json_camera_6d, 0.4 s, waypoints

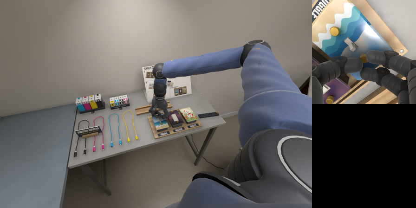R 23 92 947, 0 73 69, -86 -35 37, 0, tips 0 -13 158, 15 13 160, -15 5 157. Base. Head -32 43. Camera 1638, 0 -73 -69
{"arm": {"position": [0.023, 0.092, 0.947], "rotation": [-0.505, 0.593, -0.627, -0.863, -0.347, 0.366], "gripper": 0.000, "thumb": [0.000, -0.013, 0.158], "index": [0.015, 0.013, 0.160], "middle": [-0.015, 0.005, 0.157]}, "base": [0.000, 0.000, 0.000], "head": [-0.557, 0.750]}

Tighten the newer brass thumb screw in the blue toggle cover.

{"arm": {"position": [0.025, 0.093, 0.946], "rotation": [-0.748, 0.455, -0.484, -0.664, -0.514, 0.543], "gripper": 0.000, "thumb": [0.000, -0.014, 0.158], "index": [0.015, 0.014, 0.160], "middle": [-0.015, 0.006, 0.157]}, "base": [0.000, 0.000, 0.000], "head": [-0.557, 0.750]}
